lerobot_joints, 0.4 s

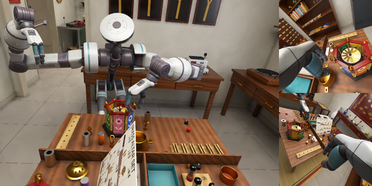R joints 8 80 83 124 108 -103 13, 422 -477 1154, 0 0 -100, 94 34 0, 24, tips 21 35 153, 30 80 155, 6 81 154. L joints 127 42 -76 106 102 -67 -12, 704 20 974, 0 -1 -100, -26 97 -1, 32, tips 21 -32 153, 30 -84 155, 6 -84 154. Torso joints 269. Base. Camera 1506 -228 1475, -85 28 -44, 27 96 8
{"right_j1.pos": 8.2, "right_j2.pos": 80.3, "right_j3.pos": 83.3, "right_j4.pos": 124.5, "right_j5.pos": 108.2, "right_j6.pos": -102.6, "right_j7.pos": 13.1, "right_grip.pos": 21, "right_thumb_x.pos": 21.1, "right_thumb_y.pos": 35.3, "right_thumb_z.pos": 153.2, "right_index_x.pos": 30.3, "right_index_y.pos": 79.7, "right_index_z.pos": 154.6, "right_middle_x.pos": 6.2, "right_middle_y.pos": 80.5, "right_middle_z.pos": 154.0, "left_j1.pos": 126.9, "left_j2.pos": 42.5, "left_j3.pos": -75.6, "left_j4.pos": 106.1, "left_j5.pos": 101.7, "left_j6.pos": -67.2, "left_j7.pos": -11.6, "left_grip.pos": 27, "left_thumb_x.pos": 21.2, "left_thumb_y.pos": -31.8, "left_thumb_z.pos": 153.4, "left_index_x.pos": 30.0, "left_index_y.pos": -83.9, "left_index_z.pos": 154.7, "left_middle_x.pos": 5.7, "left_middle_y.pos": -84.5, "left_middle_z.pos": 154.3, "t1.pos": 268.9, "forward.pos": 0.0, "left.pos": 0.0, "turn_left.pos": 0.0}

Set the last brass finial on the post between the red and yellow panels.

{"right_j1.pos": 8.2, "right_j2.pos": 80.4, "right_j3.pos": 83.3, "right_j4.pos": 124.5, "right_j5.pos": 108.3, "right_j6.pos": -102.6, "right_j7.pos": 13.2, "right_grip.pos": 21, "right_thumb_x.pos": 21.8, "right_thumb_y.pos": 34.8, "right_thumb_z.pos": 152.9, "right_index_x.pos": 30.2, "right_index_y.pos": 79.5, "right_index_z.pos": 154.4, "right_middle_x.pos": 6.2, "right_middle_y.pos": 80.7, "right_middle_z.pos": 154.1, "left_j1.pos": 126.9, "left_j2.pos": 42.6, "left_j3.pos": -75.5, "left_j4.pos": 106.2, "left_j5.pos": 101.8, "left_j6.pos": -67.2, "left_j7.pos": -11.6, "left_grip.pos": 27, "left_thumb_x.pos": 21.5, "left_thumb_y.pos": -32.1, "left_thumb_z.pos": 153.1, "left_index_x.pos": 30.1, "left_index_y.pos": -84.0, "left_index_z.pos": 154.7, "left_middle_x.pos": 5.7, "left_middle_y.pos": -84.4, "left_middle_z.pos": 154.3, "t1.pos": 268.9, "forward.pos": 59.4, "left.pos": 58.2, "turn_left.pos": 0.0}
